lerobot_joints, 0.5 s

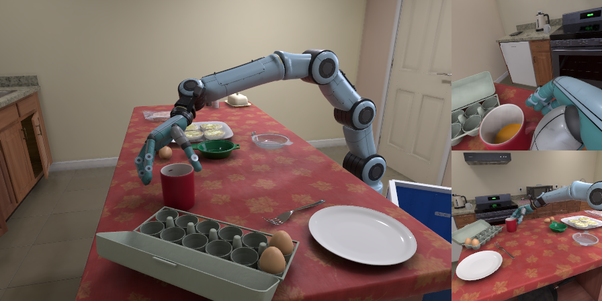R joints -43 20 17 67 56 49 -18, 705 680 1028, -53 46 -71, 66 75 0, 108, tips 18 -6 148, 25 119 150, 5 120 149, -15 119 145, -33 117 125. Camera 298 1284 1344, 37 -86 -35, -92 -39 -1
{"j1.pos": -43.0, "j2.pos": 19.9, "j3.pos": 16.7, "j4.pos": 67.2, "j5.pos": 56.0, "j6.pos": 48.7, "j7.pos": -18.3, "grip.pos": 95, "thumb_x.pos": 18.1, "thumb_y.pos": -6.4, "thumb_z.pos": 148.3, "index_x.pos": 25.0, "index_y.pos": 118.6, "index_z.pos": 149.8, "middle_x.pos": 4.8, "middle_y.pos": 120.4, "middle_z.pos": 149.1, "ring_x.pos": -14.8, "ring_y.pos": 119.3, "ring_z.pos": 144.7, "little_x.pos": -32.8, "little_y.pos": 117.4, "little_z.pos": 125.3}

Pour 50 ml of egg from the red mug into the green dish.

{"j1.pos": -46.0, "j2.pos": 19.3, "j3.pos": 18.2, "j4.pos": 68.7, "j5.pos": 57.2, "j6.pos": 44.9, "j7.pos": -18.9, "grip.pos": 85, "thumb_x.pos": 18.1, "thumb_y.pos": -1.3, "thumb_z.pos": 148.5, "index_x.pos": 24.9, "index_y.pos": 114.2, "index_z.pos": 149.5, "middle_x.pos": 4.8, "middle_y.pos": 112.9, "middle_z.pos": 149.0, "ring_x.pos": -14.8, "ring_y.pos": 111.9, "ring_z.pos": 144.7, "little_x.pos": -32.8, "little_y.pos": 111.7, "little_z.pos": 127.6}
